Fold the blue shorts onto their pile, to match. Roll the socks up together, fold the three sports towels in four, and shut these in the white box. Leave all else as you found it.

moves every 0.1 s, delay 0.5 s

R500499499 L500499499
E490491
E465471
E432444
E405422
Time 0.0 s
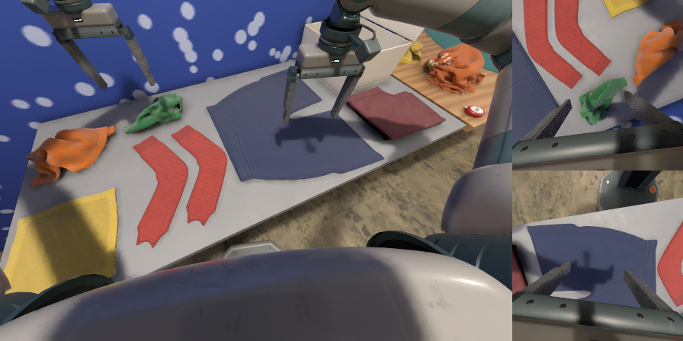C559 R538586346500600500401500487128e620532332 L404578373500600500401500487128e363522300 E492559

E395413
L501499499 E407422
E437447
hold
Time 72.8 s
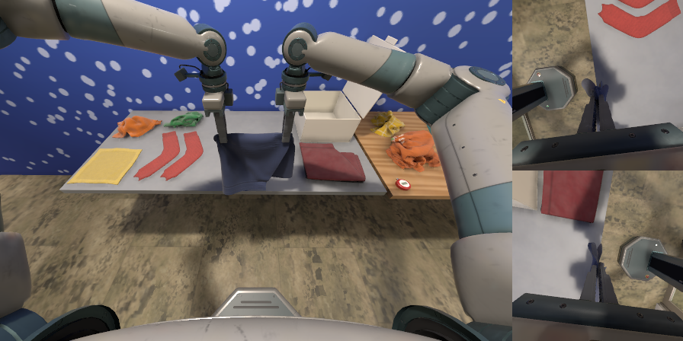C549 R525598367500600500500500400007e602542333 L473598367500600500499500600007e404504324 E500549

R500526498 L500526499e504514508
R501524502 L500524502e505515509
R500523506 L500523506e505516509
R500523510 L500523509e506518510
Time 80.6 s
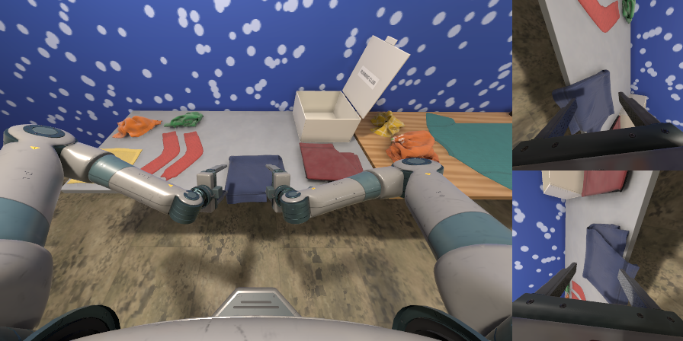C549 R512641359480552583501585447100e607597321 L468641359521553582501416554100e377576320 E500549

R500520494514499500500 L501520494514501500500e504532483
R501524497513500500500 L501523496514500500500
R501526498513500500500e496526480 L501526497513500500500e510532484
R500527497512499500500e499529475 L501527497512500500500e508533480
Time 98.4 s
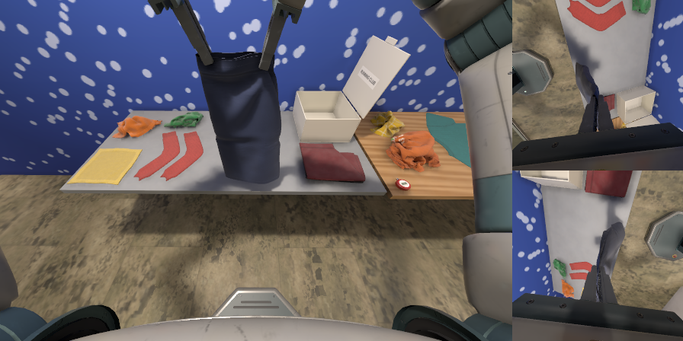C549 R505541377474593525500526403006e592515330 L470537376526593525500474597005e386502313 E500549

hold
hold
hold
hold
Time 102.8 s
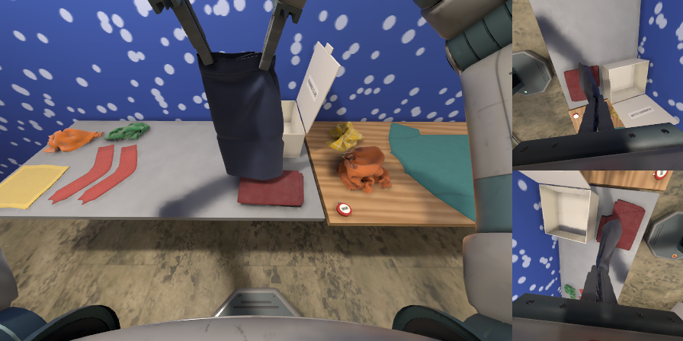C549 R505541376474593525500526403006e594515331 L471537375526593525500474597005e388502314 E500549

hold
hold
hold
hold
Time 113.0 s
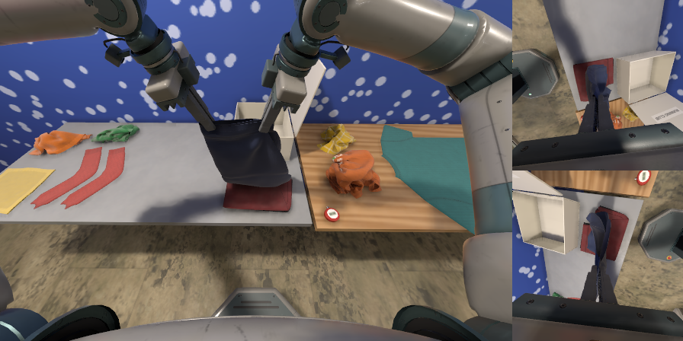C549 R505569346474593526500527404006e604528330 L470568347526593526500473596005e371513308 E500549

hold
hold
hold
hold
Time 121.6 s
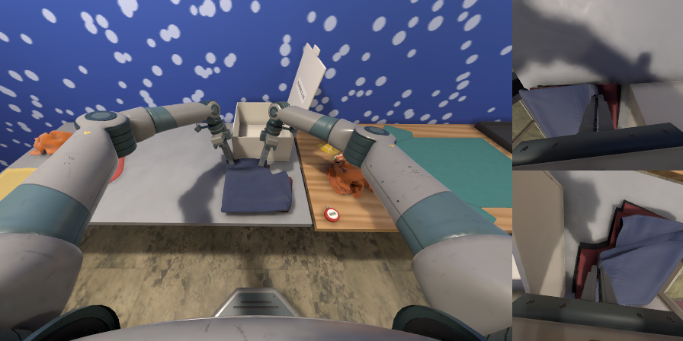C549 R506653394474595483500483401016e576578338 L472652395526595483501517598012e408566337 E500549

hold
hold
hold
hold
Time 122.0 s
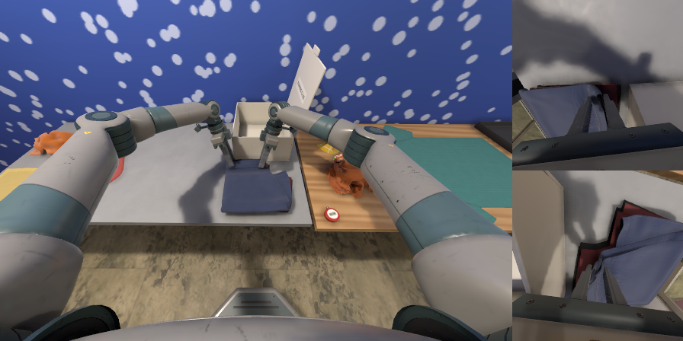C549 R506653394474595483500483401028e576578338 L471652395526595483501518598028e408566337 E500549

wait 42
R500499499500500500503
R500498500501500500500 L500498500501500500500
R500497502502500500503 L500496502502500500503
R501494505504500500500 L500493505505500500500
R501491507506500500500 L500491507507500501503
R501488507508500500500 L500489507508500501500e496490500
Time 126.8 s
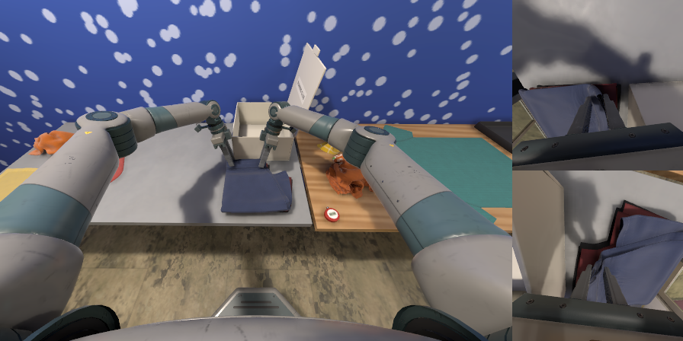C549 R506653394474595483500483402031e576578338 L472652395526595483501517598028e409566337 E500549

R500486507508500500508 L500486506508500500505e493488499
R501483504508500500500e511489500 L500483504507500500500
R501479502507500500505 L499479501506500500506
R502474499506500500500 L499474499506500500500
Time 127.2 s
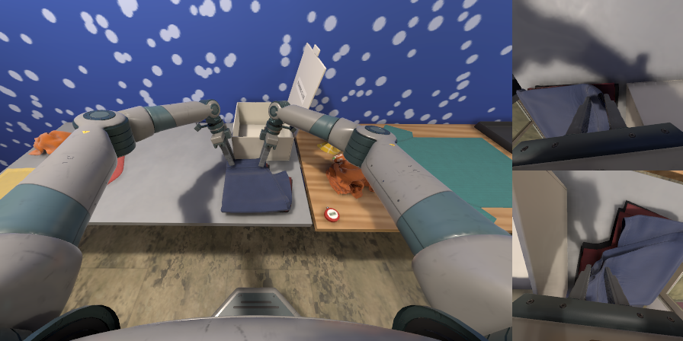C549 R506652396474596487500487401031e577577338 L472651397526596488500513599034e407565337 E500549

R503470498505500501505 L498470497506500500505
R503467496505500501500 L498467497506500500500
R504467496505500500503 L497467496505500500500
R505468494505500500500 L496467493505500499500
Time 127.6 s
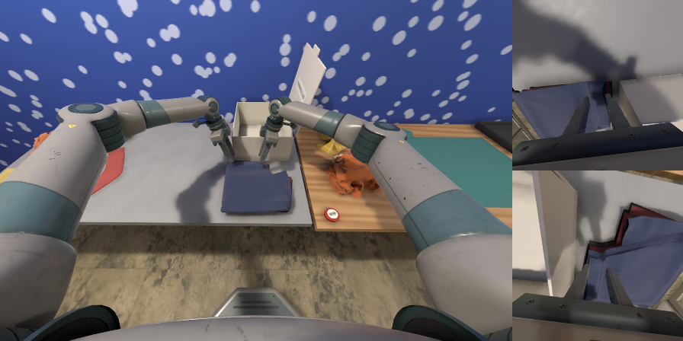C549 R506646398475597497500497400044e582573338 L472645399526597496500504600045e403559336 E500549

R508470491505500500500 L494469490505500499505e482481491
R510470486506500500500 L492470486505500500500
R512470481506500500505 L491470481505500500500
R514472478505500500500 L491472478505500500500
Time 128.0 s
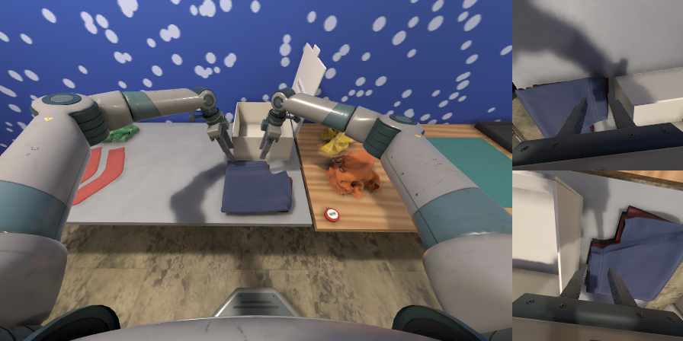C549 R507634397474597504500504400052e588568337 L470633398526597504500496600050e397553334 E500549

R514473477504500500500 L490473477505500500505
R513476479504500500500e522486492 L491477479504500500500
R511481482503500500500 L492480482504500500500e486488489
R508487488502500500500 L495487488
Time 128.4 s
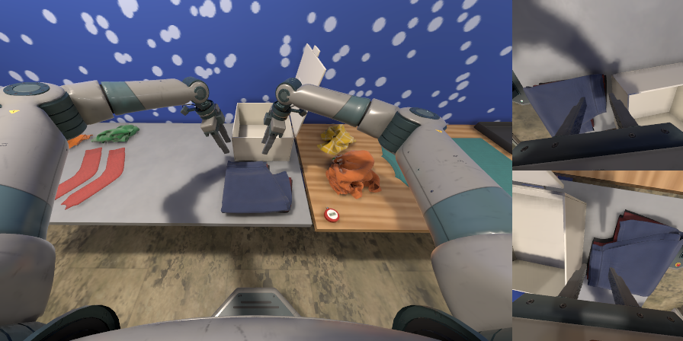C549 R510626393474596511500511401057e596563335 L468625394526596510500490599055e389546330 E500549

R504493493501500500503 L498492494
hold
hold
L500499499
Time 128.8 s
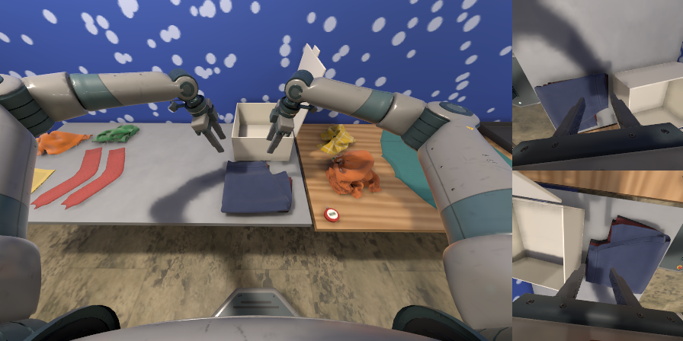C549 R515616386474595516499517401057e606557332 L464615387526595516500484599060e380540324 E500549

hold
hold
hold
hold
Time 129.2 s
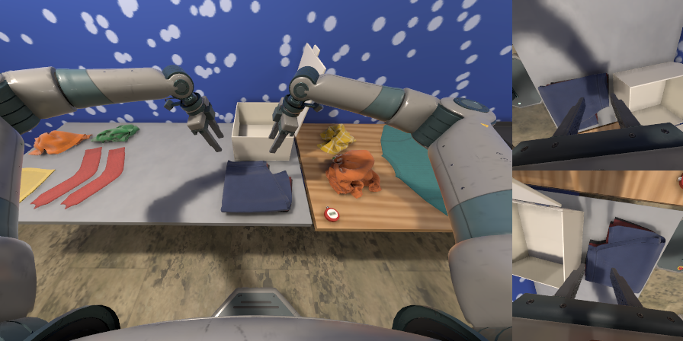C549 R516615385474595517499518402060e607556331 L464614386526595517500483598060e379539323 E500549

B501502501
B502506502
B504512504
B507518507
B509524510
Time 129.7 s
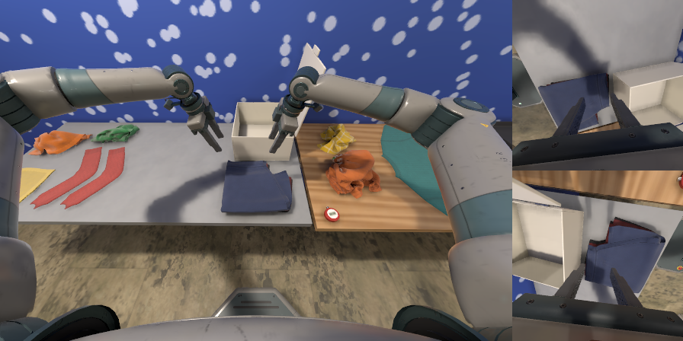C549 R516615385474595517499517402060e607556331 L464614386526595517500483599060e379539323 E500549

R497499500 B511530512
B513535513
B515539515
B516544517
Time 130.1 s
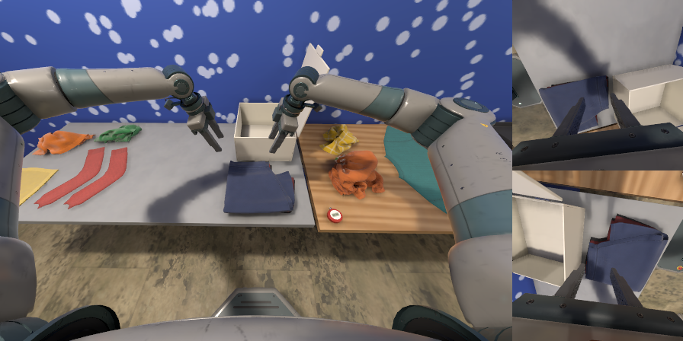C549 R516615385474595517499518402060e608556331 L463613386526595517500483598060e380539323 E500549

B517549519
B519553521
B520556523
B521559524
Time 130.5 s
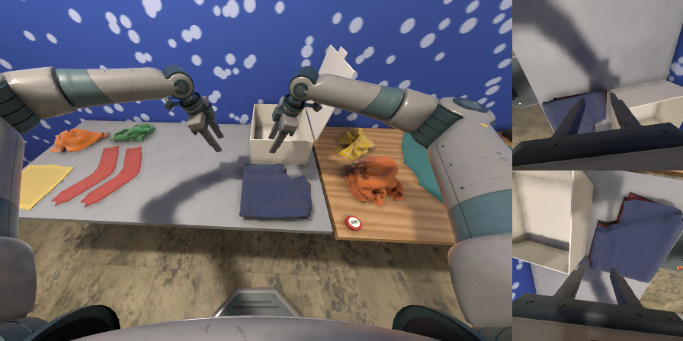C549 R516615385474595517499517402060e607556332 L464614386526595517500483599060e379539323 E500549

B522562525
B523565525
B524567526
B524569527
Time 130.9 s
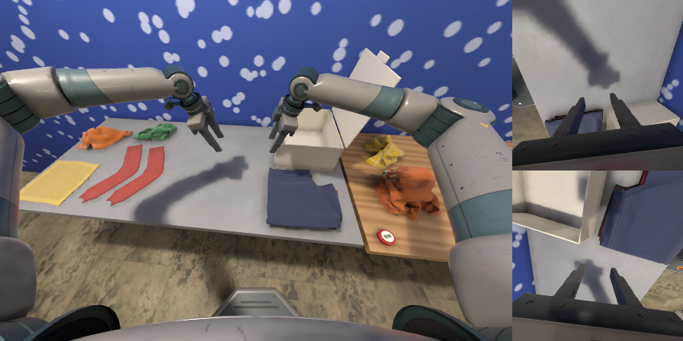C549 R516615385474595517499517402060e611556329 L464614386526595517500483599060e383539323 E500549

B524570528
B524570527
B525570527
B525569527
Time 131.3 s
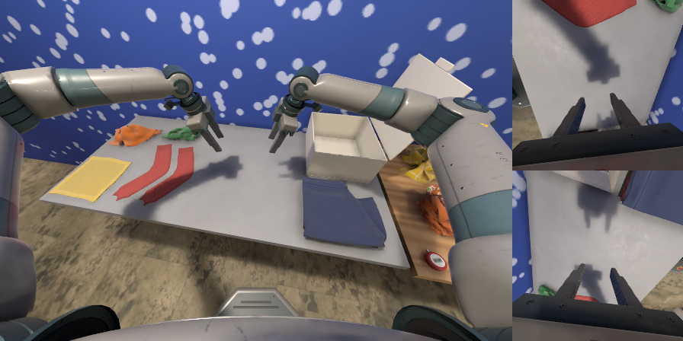C549 R516615385474595517499517402060e612556329 L464614386526595517500483599060e384539323 E500549

B524568527
B523567527
B523565526
B522562525
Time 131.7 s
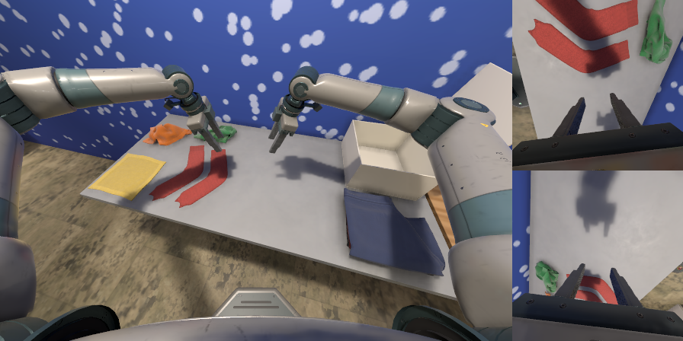C549 R516615385474595517499517402060e612556329 L464614386526595517500483599060e384539323 E500549

B521559523
B520556522
B519552521
B517548519
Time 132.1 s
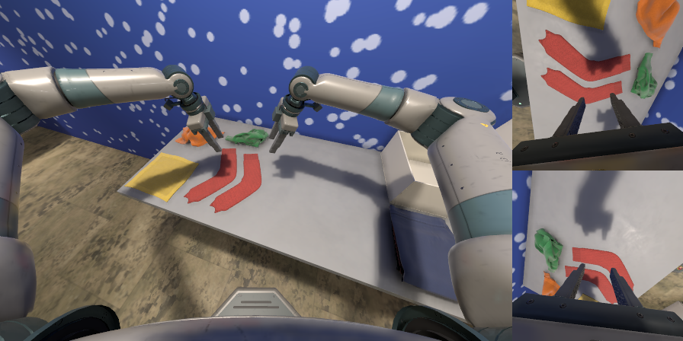C549 R516615385474595517499517402060e607556331 L464614386526595517500483599060e379539323 E500549

B516544517
B514539515
B512534514
B510529511
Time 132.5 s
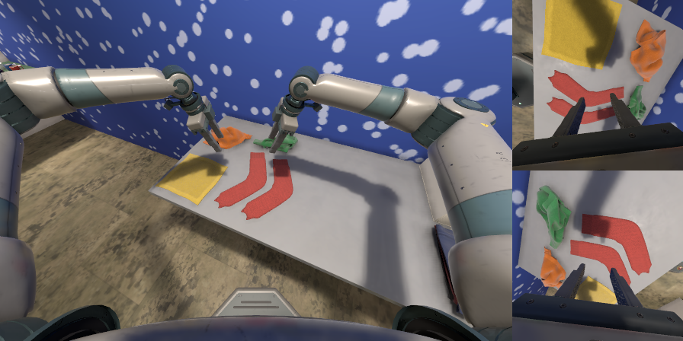C549 R516615385475595517499517402060e607556331 L464614386526595517500483599060e379539323 E500549

B509523509
B507517507
B504511505
B502506502
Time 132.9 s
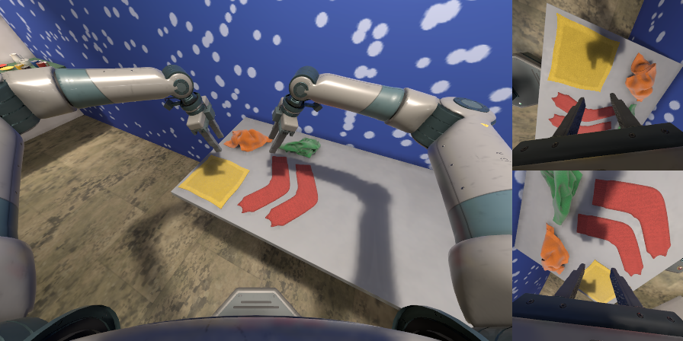C549 R516615385475595517499517402060e610556330 L464614386526595517500483599060e382539323 E500549

hold
hold
hold
hold
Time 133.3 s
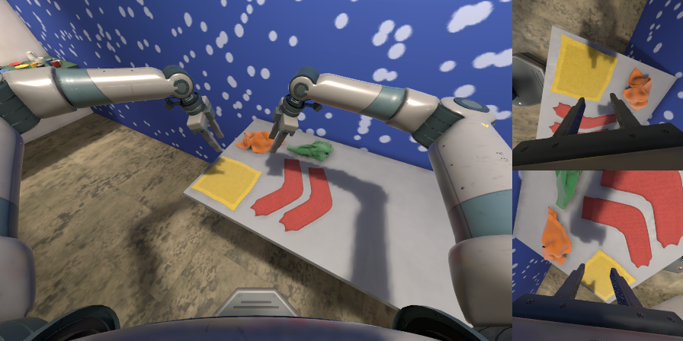C549 R516615385475595517499517402060e608556331 L464614386526595516500483599060e380538322 E500549

hold
R506502500499500499497 L506502493500504501497
R513504500499501498496 L514505487500508503500
R520507501498502497500 L521508481500512504500
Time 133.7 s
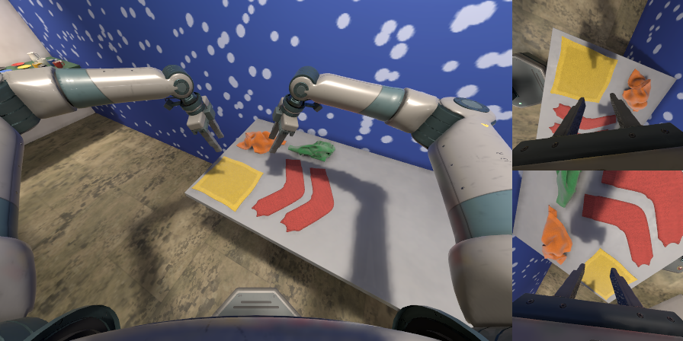C549 R516615385474595517499517402060e607556331 L464614386526595517500483598060e379539323 E500549

R524508502498502497500 L524510478500515505500
R526510503497502496500 L526511476500517505500
R528510504497502495496 L527513474500519506496
R530511503496502495500 L529513472499520506500e528502516
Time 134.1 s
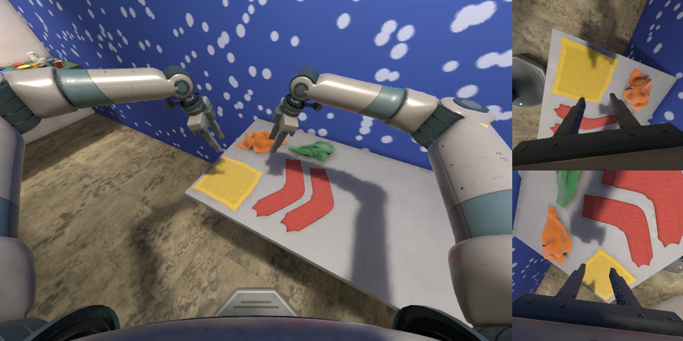C549 R518615385475596516499517401056e608556331 L466615384526595515504483598057e380539324 E500549

R531511503496502495500 L530514471499521507500e530500516
R533512503496503494500 L532514470499522507500
R534512504496503494497 L533515469500523507496
R534513504496503494500 L533516468500522507500
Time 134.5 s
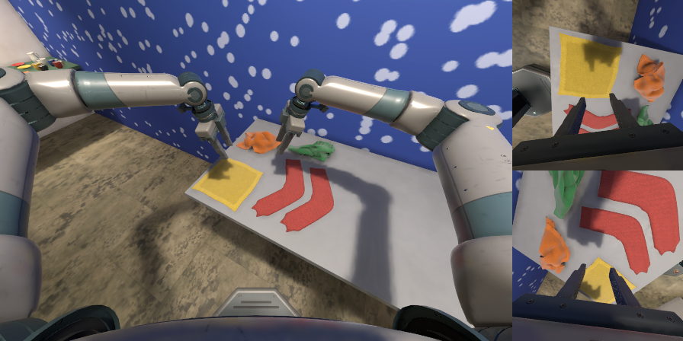C549 R526619386480597513497513401052e610557330 L474619376522597511525484595053e386540328 E500549

R534514504496502494500e502501499 L533517468500522507500
R533514503497502495500 L534517469499521507500
R533514504497502495496 L534517470499520506496
R532515503497502495500 L534517470500518505500e544506512
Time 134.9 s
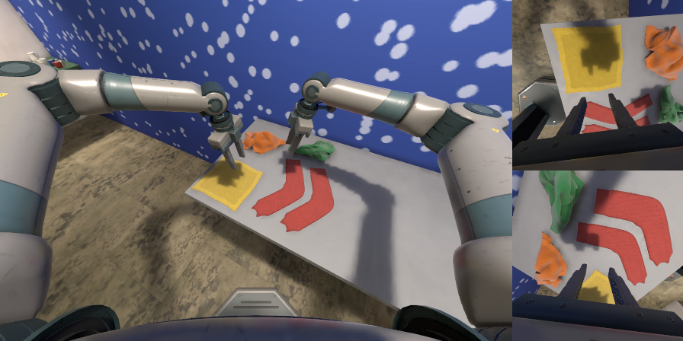C549 R538623388487599509495508400049e613558328 L486624366515599505551488585049e397539333 E500549

R531515503497502495500 L533517471500516505500
R529515502498502496500 L532517473500514504500
R527516502498502497496 L531517475500512503497
R524516502 L530517477500509502500
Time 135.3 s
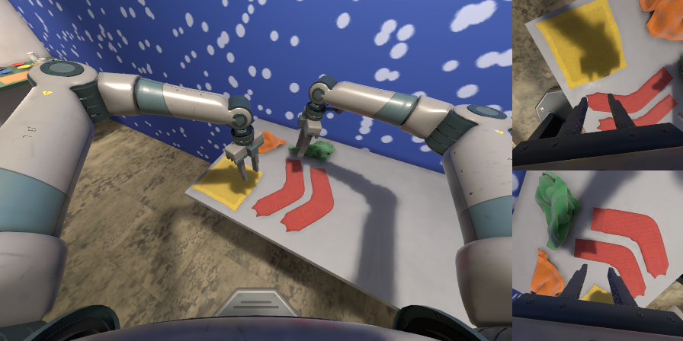C549 R550629390494600504493504400045e615558327 L498631355507600501573494568045e412541339 E500549

R522516502499500498500 L528517479500506502500
R520517501 L528518480
R519518501500500499500 L528518481
R518520500 L529520481e532514500
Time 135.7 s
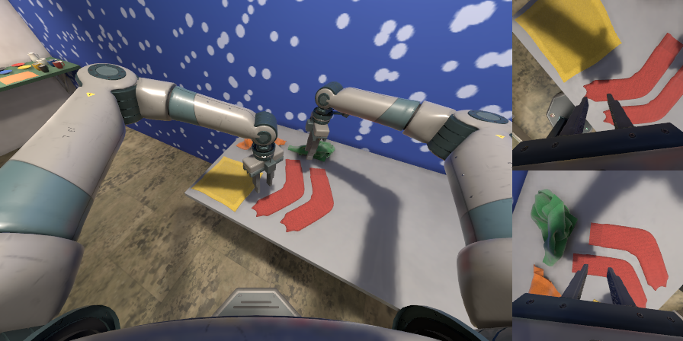C549 R561635391499600501490501400041e617561325 L510638345502600500585498553042e427544342 E500549

R518522500e503510497 L529520482
R517524500 L529520483
R517524500 L528521483
R515525500 L524521484
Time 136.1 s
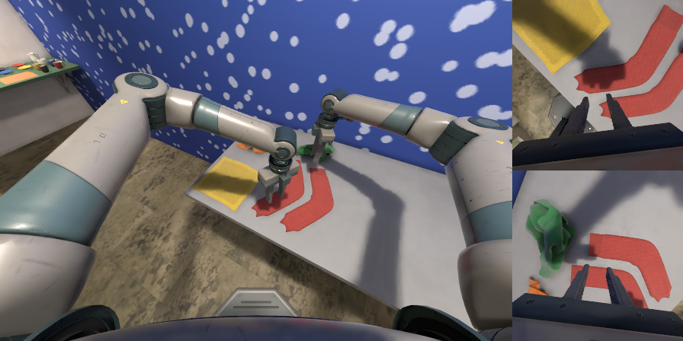C549 R570643392500600500490500400041e619564324 L521645337499600500587500549042e440549343 E500549

R512524499 L521520486
R508522500 L515519490
R505520499 L510518493
R502518499 L505518496
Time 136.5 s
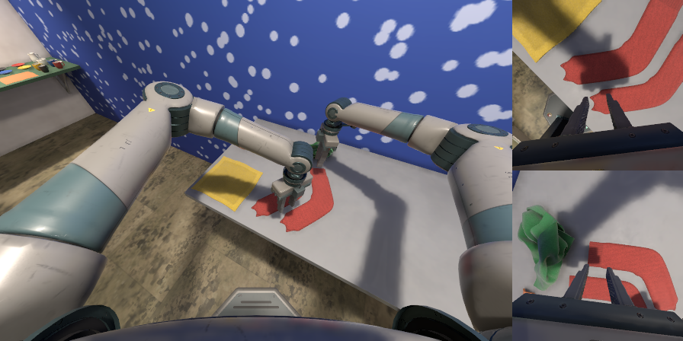C549 R576652392500600500490500400041e621567322 L532653332499600500587501549042e452554342 E500549

R500516499 L501516497
R499515499 L500516498
R499514499 L499514499
R499512499 L500513499
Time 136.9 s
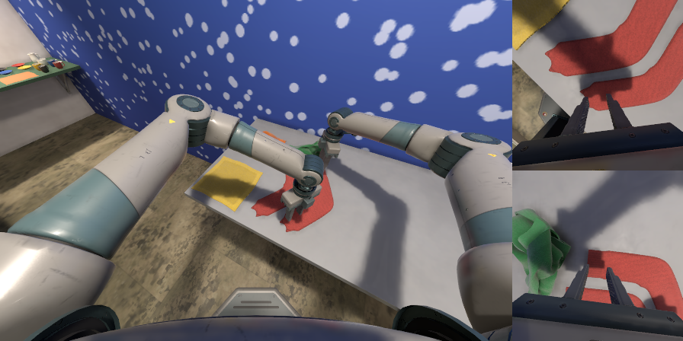C549 R579659392500600500490500400041e621572321 L537659328499600500587500549042e459560341 E500549

R500510499 L499510499
R500505499 L499506499
hold
hold
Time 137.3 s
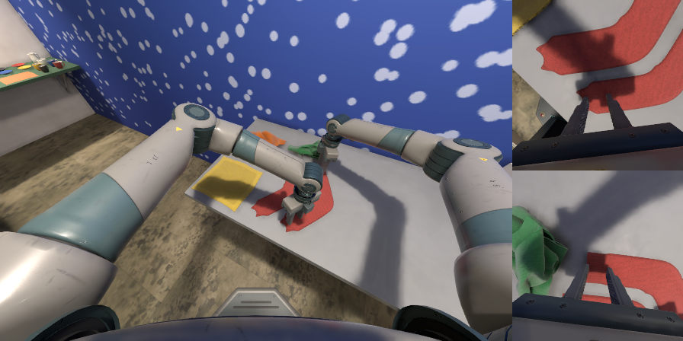C549 R579665393500600500490500400041e620575321 L538665328500600500587500549042e461565340 E500549

hold
hold
R500501497500500500490 L500502500500500500490
R499501496500500500490 L501502501500500500490
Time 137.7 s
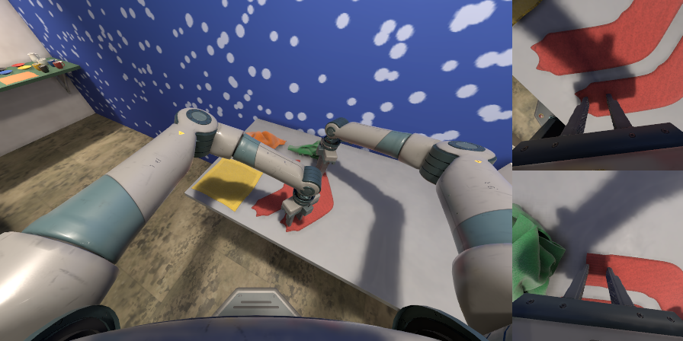C549 R580668393500600500490500400041e619577321 L538668328500600500587500549042e461567340 E500549

R499501495500500500496 L502502501500500500495
R499501495500500500490 L502502501500500500490
R500501494 L502501501
R500501494499500500492 L502501501500500500490
R499501494e499498501 L502501502
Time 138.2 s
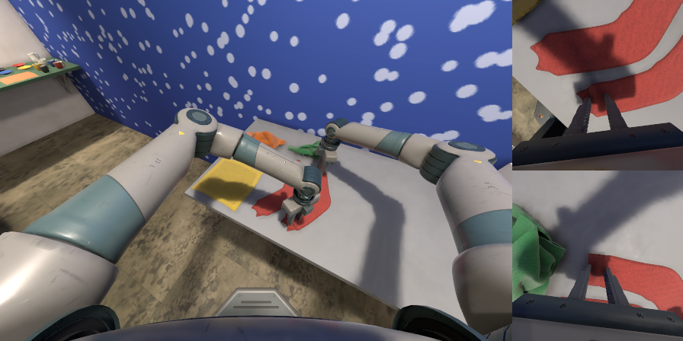C549 R580668393500600500490500400031e620577321 L539668329500600500587500549032e461567340 E500549

R499501494499500500495 L502501502500500500497
R499501494 L502501502
R499501495500500500496 L502501501500500500496
R499501495 L503501501
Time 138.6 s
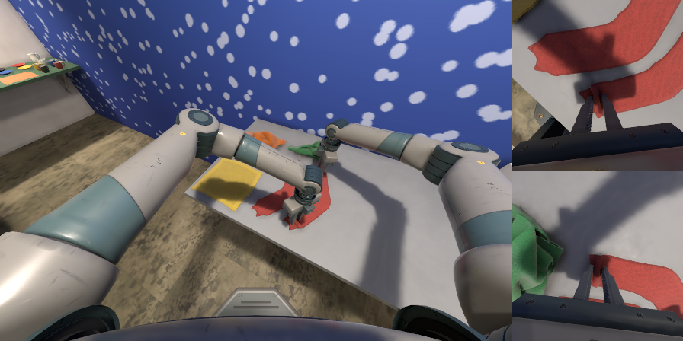C549 R580668391500600500490500400014e621577320 L540668329500600500587500549012e462567340 E500549

R499501494500500500503 L503501501500500500503
R499501495
hold
L499501500500500500497
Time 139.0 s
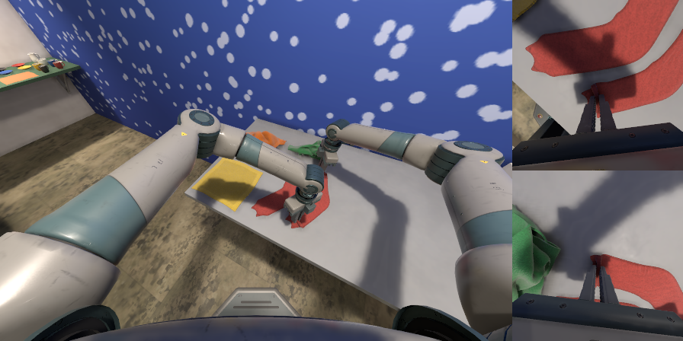C549 R579668390500600500490500400004e622576320 L541668330500600500587500549004e463567340 E500549

R499501498500500499495
hold
hold
hold
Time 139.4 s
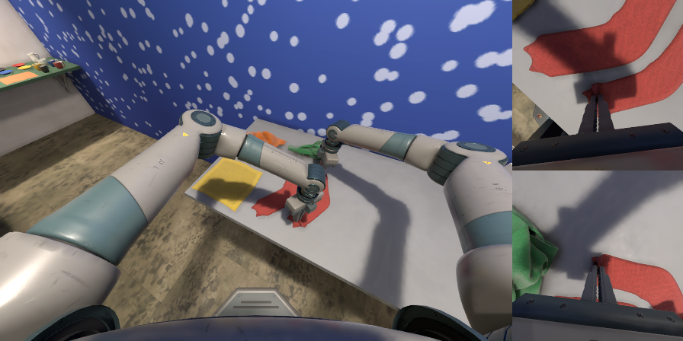C549 R579668389500600500490500400005e622576319 L542668330500600500587500549005e464568339 E500549

hold
hold
hold
hold
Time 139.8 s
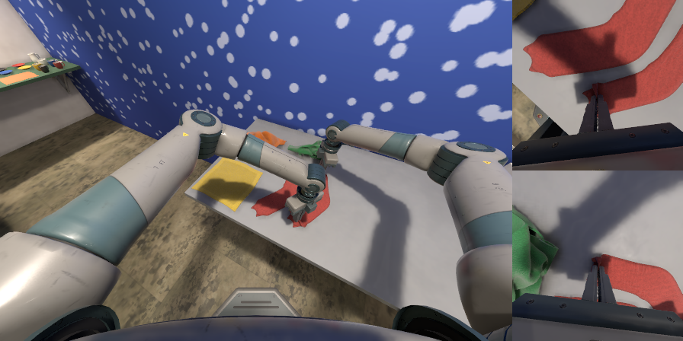C549 R579668389500600501490501400003e622575319 L542668330500600500587500549003e464568339 E500549

R498494499 L498495500
R497487500 L496487501e497490502
R495479501 L495479502e494484503
R493475501 L494475502e494483503
R492475502 L492476502e492486503
R491479503 L490480503e491486503
R488485505499500500500 L487486505e488491503
R484490507 L484490507
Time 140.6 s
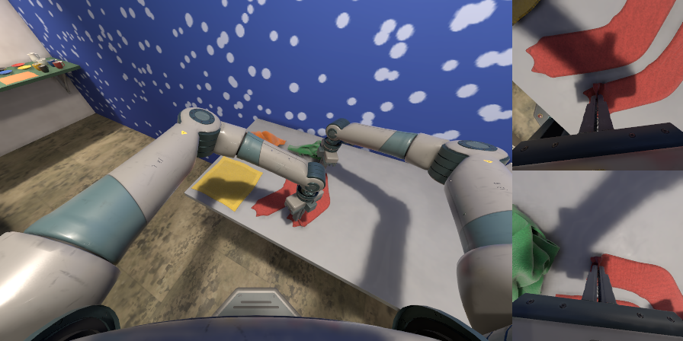C549 R578665389500600500490500400003e622574319 L541664331500600500587500549003e462564340 E500549

R478493510 L479493510
R474494512 L474494512
R471494514 L471495514
R471495514 L471496514
